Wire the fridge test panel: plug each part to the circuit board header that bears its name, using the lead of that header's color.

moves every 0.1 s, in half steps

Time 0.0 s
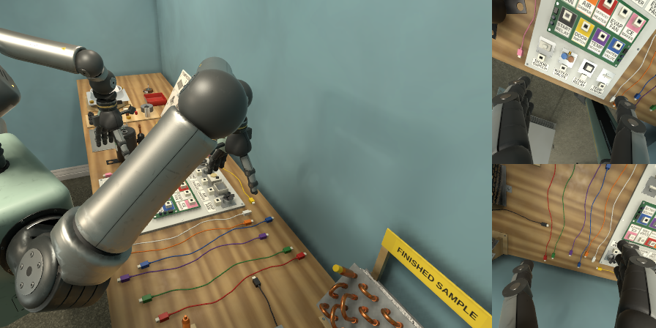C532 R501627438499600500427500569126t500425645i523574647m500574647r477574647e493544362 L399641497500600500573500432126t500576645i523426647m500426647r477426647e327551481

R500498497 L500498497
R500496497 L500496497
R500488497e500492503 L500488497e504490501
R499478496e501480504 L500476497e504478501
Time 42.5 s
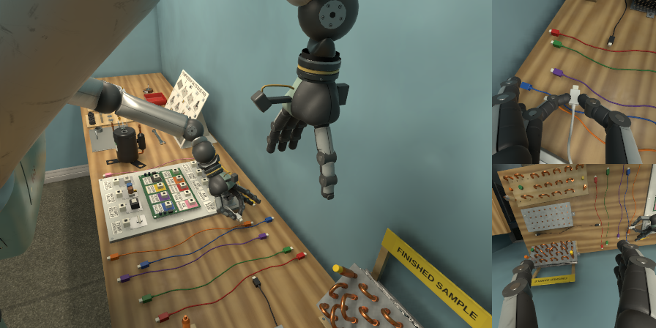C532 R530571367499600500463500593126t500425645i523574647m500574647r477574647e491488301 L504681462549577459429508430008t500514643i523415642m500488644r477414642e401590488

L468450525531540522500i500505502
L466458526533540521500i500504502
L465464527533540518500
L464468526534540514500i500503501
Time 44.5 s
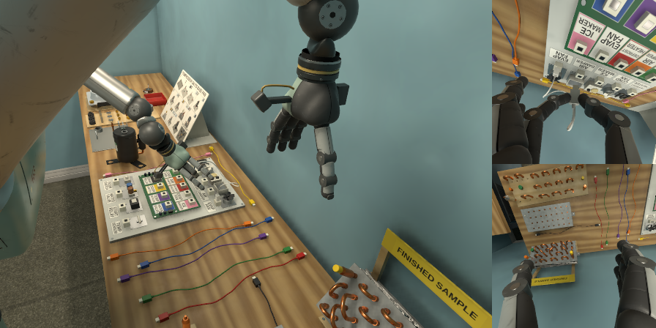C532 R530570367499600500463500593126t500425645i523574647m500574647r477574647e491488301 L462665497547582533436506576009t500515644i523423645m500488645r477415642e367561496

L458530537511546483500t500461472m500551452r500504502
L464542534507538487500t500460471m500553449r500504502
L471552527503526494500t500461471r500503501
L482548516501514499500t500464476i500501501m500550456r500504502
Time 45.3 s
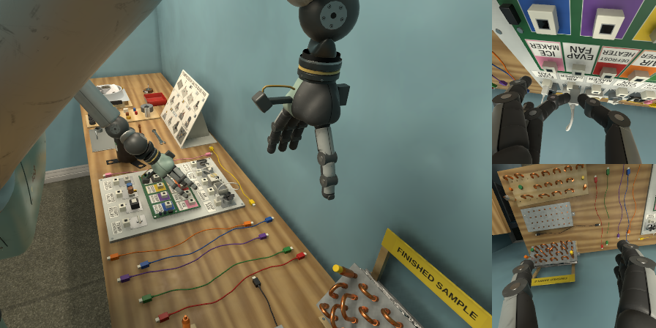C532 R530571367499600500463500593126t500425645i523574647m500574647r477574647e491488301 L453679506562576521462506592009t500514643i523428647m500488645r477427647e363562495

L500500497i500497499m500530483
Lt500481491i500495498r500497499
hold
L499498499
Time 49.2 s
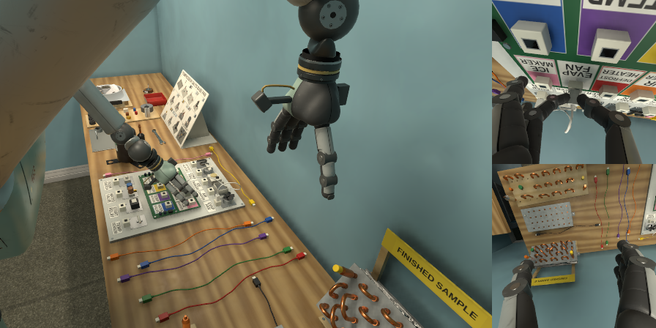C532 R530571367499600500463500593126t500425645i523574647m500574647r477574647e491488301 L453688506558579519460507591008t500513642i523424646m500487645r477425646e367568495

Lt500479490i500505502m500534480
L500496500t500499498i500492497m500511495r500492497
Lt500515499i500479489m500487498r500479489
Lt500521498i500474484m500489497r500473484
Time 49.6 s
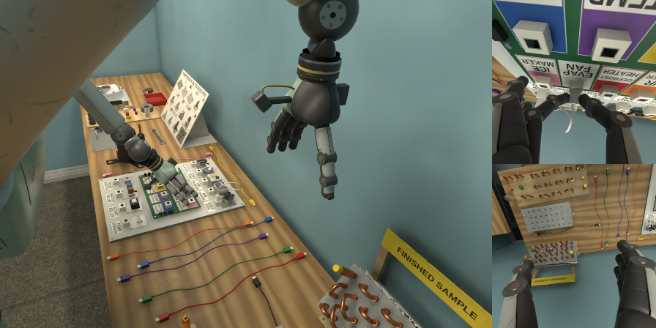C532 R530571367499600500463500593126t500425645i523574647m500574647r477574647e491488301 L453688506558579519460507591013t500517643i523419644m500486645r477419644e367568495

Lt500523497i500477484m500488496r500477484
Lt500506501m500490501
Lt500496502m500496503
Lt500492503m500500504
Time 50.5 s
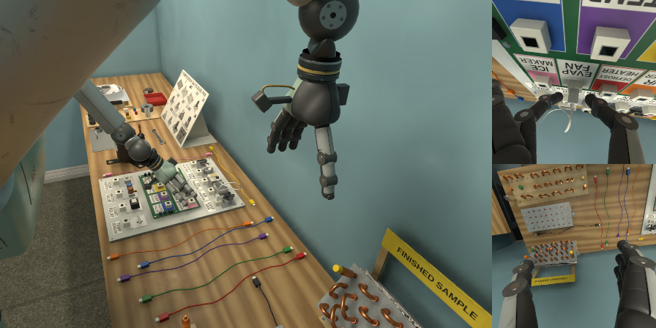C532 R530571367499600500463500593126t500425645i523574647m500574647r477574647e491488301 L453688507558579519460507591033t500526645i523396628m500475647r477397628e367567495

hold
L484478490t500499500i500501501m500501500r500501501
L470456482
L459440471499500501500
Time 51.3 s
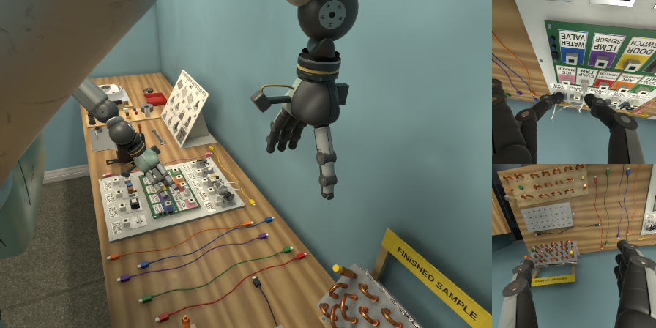C532 R530570367499600500463500593126t500425645i523574647m500574647r477574647e491488301 L439670493549586514460508591031t500526645i523397629m500476647r477398629e353551493

L451464407478502546500
L452476406477502550500
L453486405475504554500
L458494406475502554500
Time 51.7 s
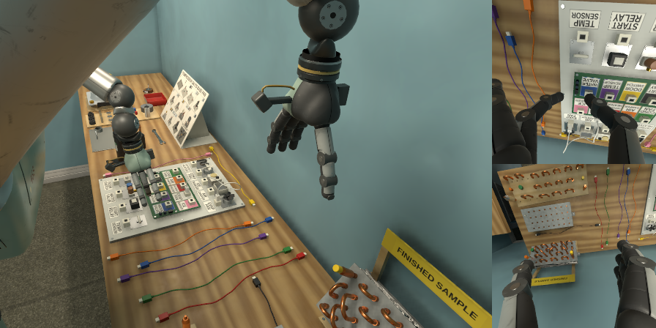C532 R530571367499600500463500593126t500425645i523574647m500574647r477574647e491488302 L427665470511599495458509590031t500526645i523397629m500476647r477398629e357552494

L462502410477502553500e596562521
L468510410475502554500e612564517
L473514413475502554500e620566508
L472524408477502556500e630564498
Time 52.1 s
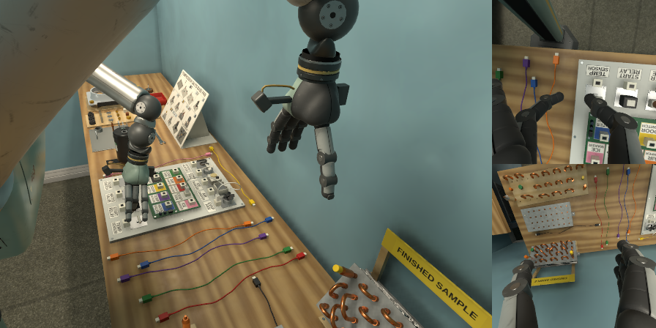C532 R530571367499600500463500593126t500425645i523574647m500574647r477574647e491488302 L419668451474594478456509589031t500526645i523397629m500476647r477398629e378565497

L476530413477502553500e637552488
L479538421478502551500e634544477
L482546430479502547500e630546464
L485550441481502540500e615544456
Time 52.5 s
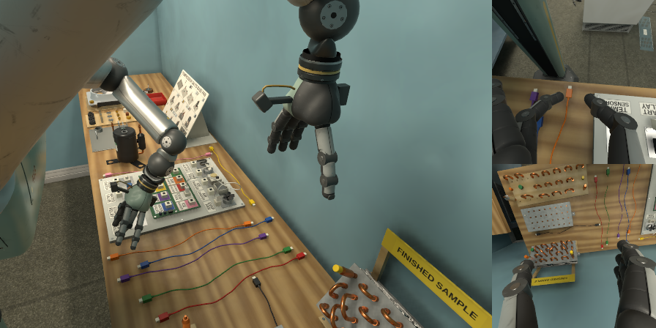C532 R530571367499600500463500593126t500425645i523574647m500574647r477574647e491488301 L415675437445576466455507589031t500526645i523397629m500476647r477398629e406576493

L489550456486500531500e598538453
L493540476493500518500e565524465
L494528489497500506500e532512481
L497518494e518504490
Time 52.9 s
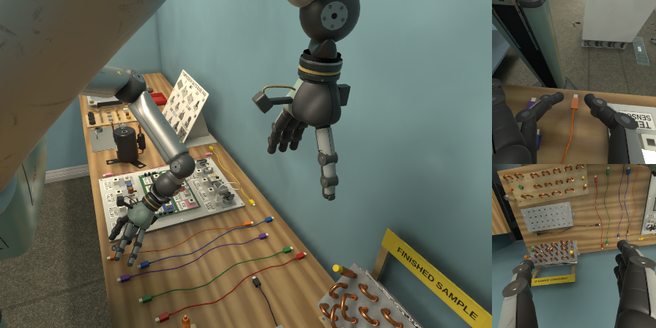C532 R530571367499600500463500593126t500425645i523574647m500574647r477574647e491488301 L413684431434564461454506589031t500526645i523397629m500476647r477398629e420582485

L497510497500500500500e515500493
hold
L500500497
hold
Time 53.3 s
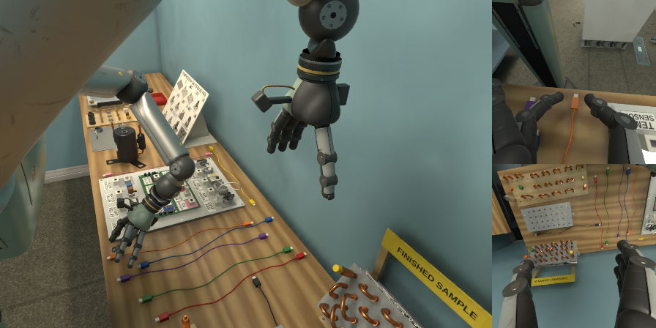C532 R530571367499600500463500593126t500425645i523574647m500574647r477574647e491488301 L413685431434564461454506589031t500526645i523397629m500476647r477398629e422582485

hold
hold
L497514497
L499532499499502499500
L499540499
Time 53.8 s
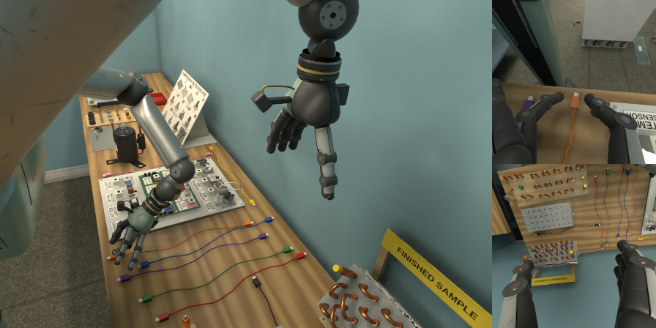C532 R530571367499600500463500593126t500425645i523574647m500574647r477574647e491488301 L413689431434564462454506589031t500526645i523397629m500476647r477398629e423584483

L500540497500502500500
L499534499
L500526497
L499520499
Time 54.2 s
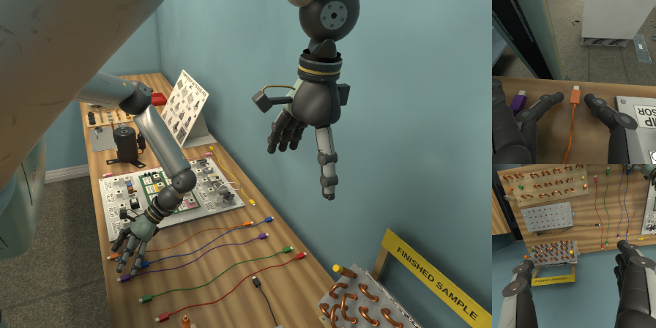C532 R530571367499600500463500593126t500425645i523574647m500574647r477574647e491488301 L413696431433564462455506589031t500526645i523397629m500476647r477398629e425589479

L499516499
hold
L500508497
hold
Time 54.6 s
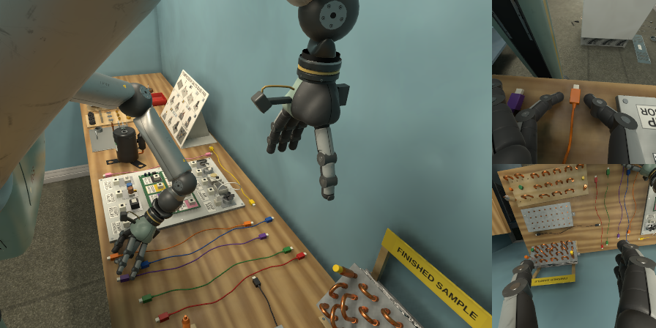C532 R530571367499600500463500593126t500425645i523574647m500574647r477574647e491488301 L413697431433564463455505589031t500525645i523397629m500476647r477397628e426589478

Lt500501501
hold
Lt500502501r500501501
Lt500500501m500502500
L500506497t500496500m500505500
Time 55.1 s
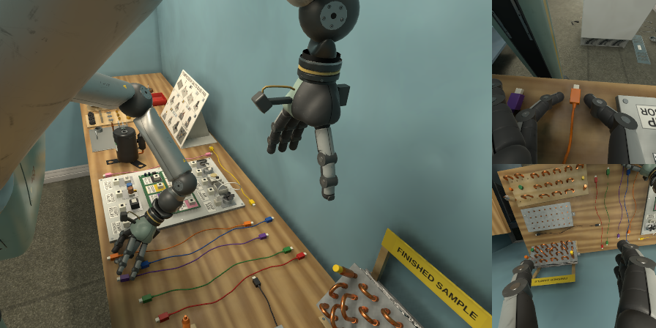C532 R530571367499600500463500593126t500425645i523574647m500574647r477574647e491488302 L413697431432564463455505589030t500525645i523397629m500477647r477397628e426590478

L500504497t500492500m500508500
Lt500489500m500510500
L500504497t500488497i500502502m500516494r500503503
Lt500472487i500505505m500538478r500506505
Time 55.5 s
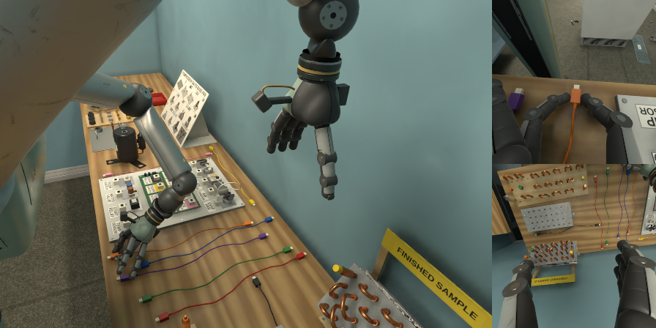C532 R530571367499600500463500593126t500425645i523574647m500574647r477574647e491488302 L413697431433564463455505589012t500519645i523398630m500489645r477397629e426589478

Lt500460474i500506505m500550456r500506505
Lt500457469i500506505m500551450r500506505
Lt500458470i500506505m500550451r500506505
Lt500459471i500506505r500506505
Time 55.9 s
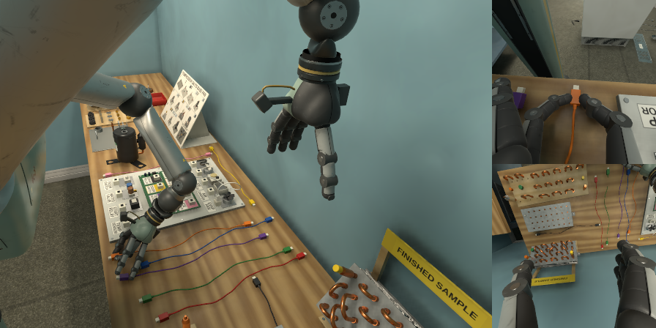C532 R530571367499600500463500593126t500425645i523574647m500574647r477574647e491488301 L413697431433564462455506589008t500516643i523405636m500490644r477401632e426589479

Li500507505r500506505
Lr500506505
hold
Li500503502r500507505
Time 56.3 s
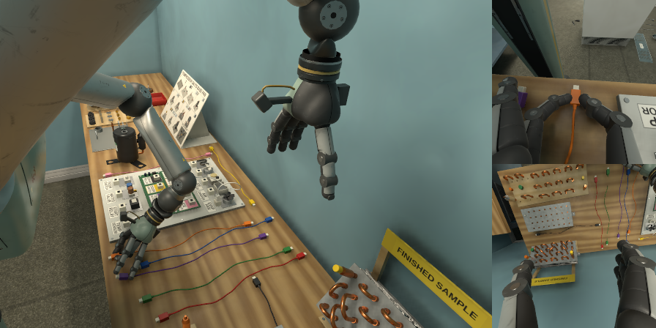C532 R530571367499600500463500593126t500425645i523574647m500574647r477574647e491488301 L413697431433564462455507589008t500516643i523411640m500490644r477402634e425589479

Lr500508506
L499498499
L499478501
L502452507503500497500
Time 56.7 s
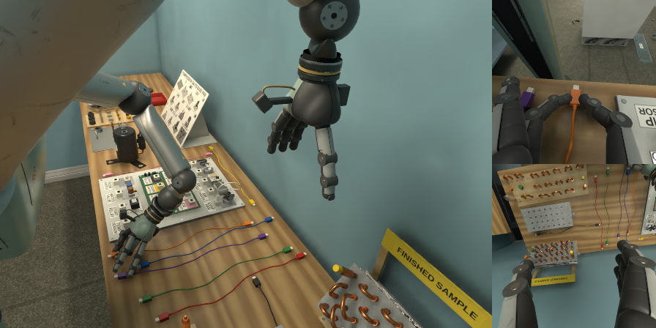C532 R530571367499600500463500593126t500425645i523574647m500574647r477574647e491488301 L414694431434564462455506589008t500516643i523413641m500490644r477408638e425588480

L512428517508500486500t500461473m500549455r500505503e470436546
L517414531514500474500t500465478i500502501m500545463r500505503e449418559
L528412546516498463500t500470483i500504502m500540471r500507504e427412560
L536420557519498457500t500474488i500505503m500534479r500507504
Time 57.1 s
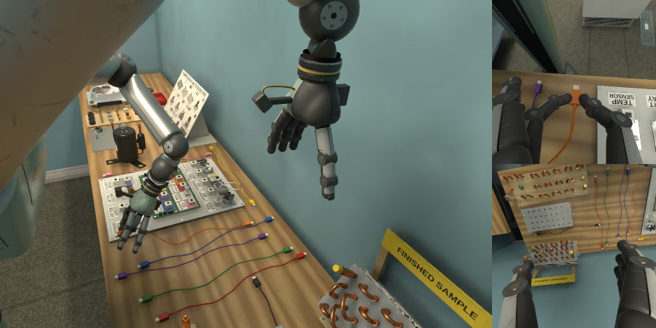C532 R530571367499600500463500593126t500425645i523574647m500574647r477574647e491488301 L418679438447578468456507589008t500516643i523415642m500490644r477414641e413572492

L545430566522498454500t500480491i500504502m500527485r500506503
L551440571525498452500i500502501
L553450574525498452500i500499499
L555458576523498450500i500499499r500501500
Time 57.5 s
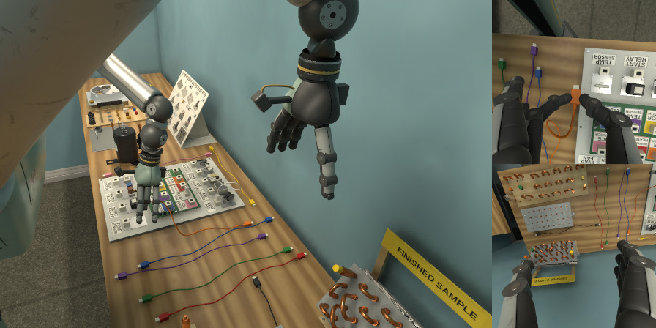C532 R530571367499600500463500593126t500425645i523574647m500574647r477574647e491488301 L431665456483597484457507590009t500517644i523418644m500490644r477420645e392559498

L556464580525496449500
L558472581526496450500t500475488i500501500m500534479r500501500
L559480580525498452500t500471484i500502501m500539473r500502501
L561486581525498452500t500467480i500503501m500543466
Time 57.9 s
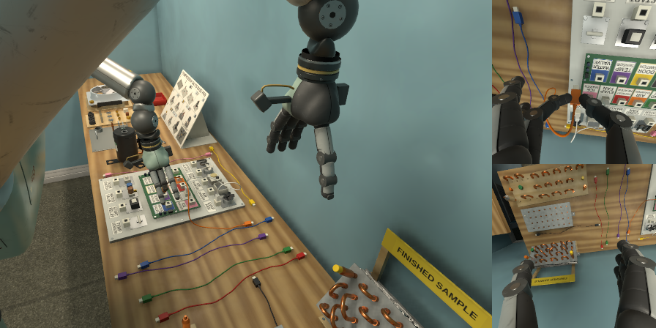C532 R530571367499600500463500593126t500425645i523574647m500574647r477574647e491488302 L445660474520598502458506590009t500516644i523419644m500490644r477421645e372555498

L562492583525498452500t500463476m500547460
L562502583525498454500t500461473i500502501m500550454
L563512584523498456500t500460471i500502501m500551450
L561522584522498460500t500460471
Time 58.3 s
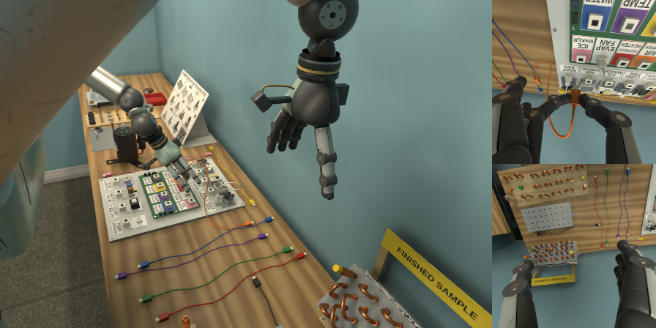C532 R530571367499600500463500593126t500425645i523574647m500574647r477574647e491488302 L459661493549585519458504591008t500515643i523422645m500490644r477422645e362555496

L556536580518500470500i500501500
L553548571512500479500e558524512
L543560553e572526512
L533564535503500494500
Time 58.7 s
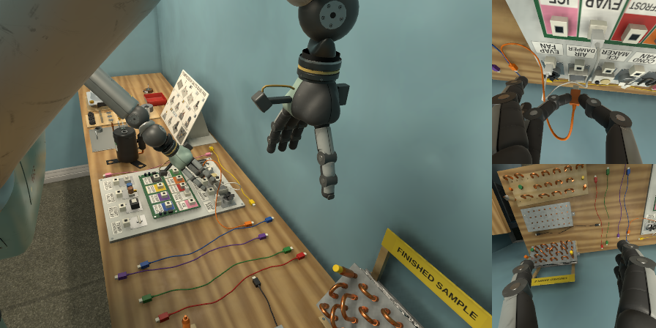C532 R530571367499600500463500593126t500425645i523574647m500574647r477574647e491488302 L469670507559577526458502591008t500515643i523423645m500489644r477422646e372560497

L517554517501500499500
L506538503
L499520499t500462474m500550454
L499510496t500466479i500504502m500546463r500503501
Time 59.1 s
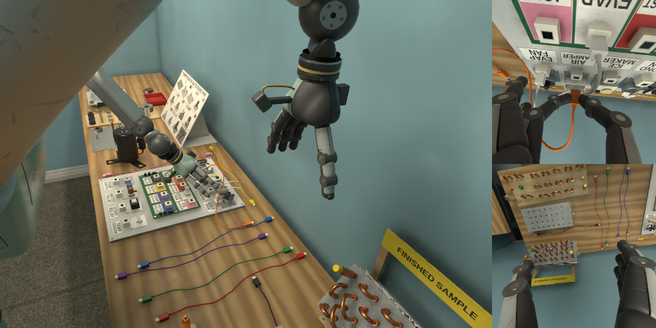C532 R530571367499600500463500593126t500425645i523574647m500574647r477574647e491488301 L471679510560576526458502591008t500515643i523423645m500489644r477422646e379564498

L499504499t500470483i500507503m500541470r500505502
L500502497t500475488i500507503m500535478r500505502
Lt500480492i500503501m500528485
Lt500480491i500498499r500500499
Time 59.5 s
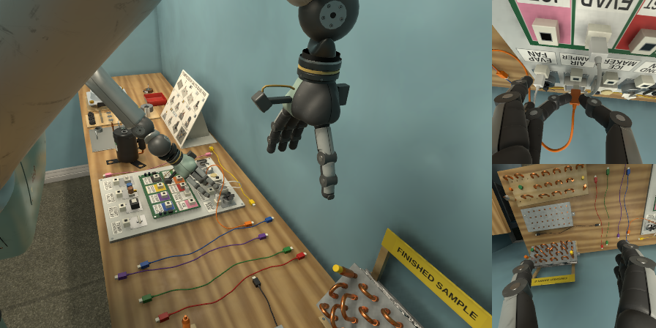C532 R530571367499600500463500593126t500425645i523574647m500574647r477574647e491488301 L471680510560576526458502591009t500516644i523429648m500489645r477427647e380565498

Li500496498m500528484r500498499
Li500495498m500529484r500496498
hold
hold
hold
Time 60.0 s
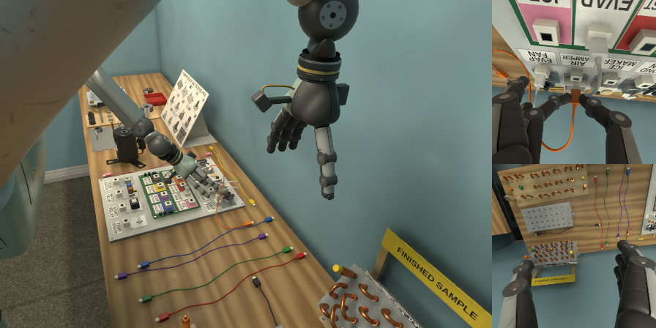C532 R530571367499600500463500593126t500425645i523574647m500574647r477574647e491488301 L471680510560576526458502591009t500516644i523424646m500489645r477424646e380565498

hold
L501506499496502507500
L503514500492502514500
L510516504490502519500
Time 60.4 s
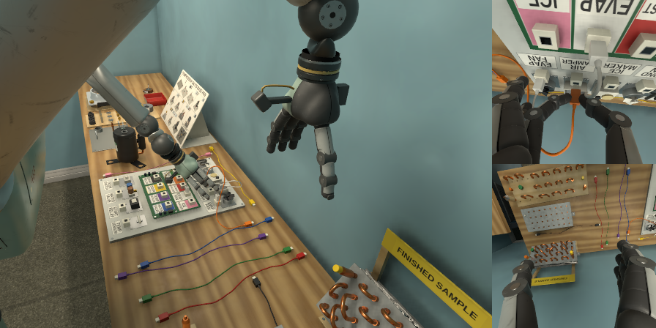C532 R530571367499600500463500593126t500425645i523574647m500574647r477574647e491488301 L472683510554581522459503591009t500516644i523424646m500489645r477424645e382565498

L516514507492502517500
L521508507495502511500t500477489i500499499m500532481r500499500
L520502508t500479490m500529483
L514500505
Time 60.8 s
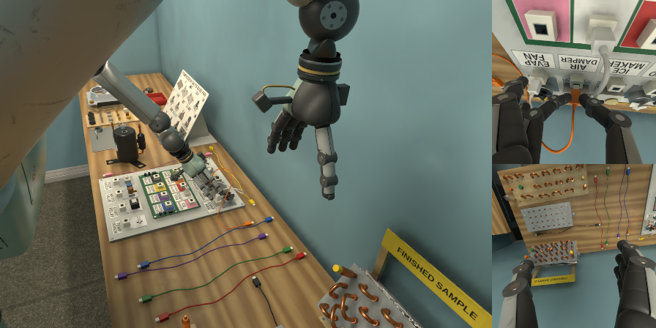C532 R530571367499600500463500593126t500425645i523574647m500574647r477574647e491488301 L476684512549585519460503591009t500516644i523423645m500489645r477421644e388565498

L504502501t500475487i500499500m500535478
L499504499i500500501r500503501
L499504499t500479491i500501501m500529484
L500506497t500475487i500501500m500534478r500502501
